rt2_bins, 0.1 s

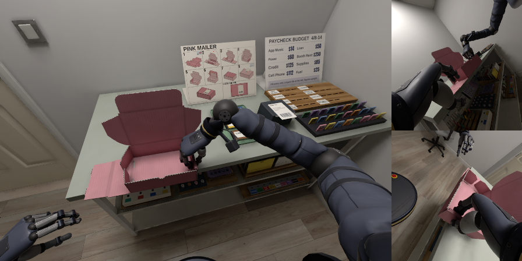R 444 -72 851, 0 -3 -100, -6 100 -3, 3, tips 15 36 124, 23 55 125, 6 54 125, -10 43 56, -22 42 51. L 317 293 839, 39 -63 -67, -34 58 -74, 52, tips 15 -13 125, 23 -80 125, 6 -80 125, -10 -40 66, -22 -39 59. Base. Head -12 45. Camera 131 -16 1330, 70 -14 -70, -20 -98 0

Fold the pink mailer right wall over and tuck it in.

0 128 128 128 128 128 128 255 127 128 127 128 128 127 127 129 129 128 128 128 128 128 128 128 128 128 128 128 128 117 128 128 128 128 128 128 128 128 128 128 128 128 128 128 128 128 128 128 128 128
